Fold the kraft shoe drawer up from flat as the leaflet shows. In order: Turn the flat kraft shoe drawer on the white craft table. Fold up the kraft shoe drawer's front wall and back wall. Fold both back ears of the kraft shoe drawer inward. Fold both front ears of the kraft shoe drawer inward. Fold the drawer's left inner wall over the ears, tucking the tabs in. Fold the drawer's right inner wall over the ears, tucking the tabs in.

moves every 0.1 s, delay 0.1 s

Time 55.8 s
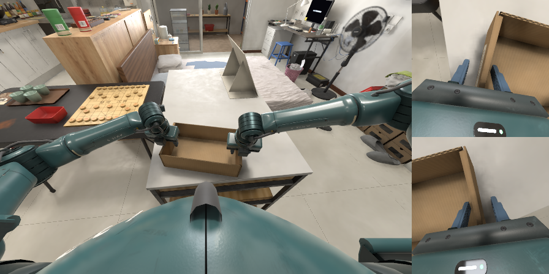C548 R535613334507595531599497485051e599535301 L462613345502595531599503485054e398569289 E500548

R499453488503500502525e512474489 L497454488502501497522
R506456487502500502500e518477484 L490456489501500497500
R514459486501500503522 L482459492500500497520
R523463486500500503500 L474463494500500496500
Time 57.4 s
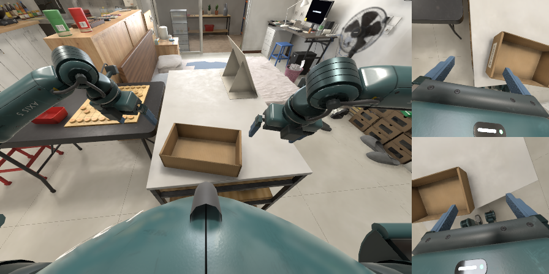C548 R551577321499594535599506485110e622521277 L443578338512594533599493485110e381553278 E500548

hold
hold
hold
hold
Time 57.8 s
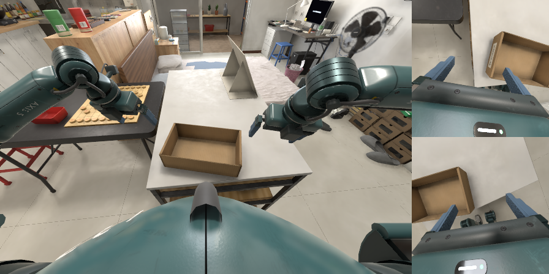C548 R550577322499594535599506485110e622521277 L444578338512594533599493485110e381553278 E500548

done
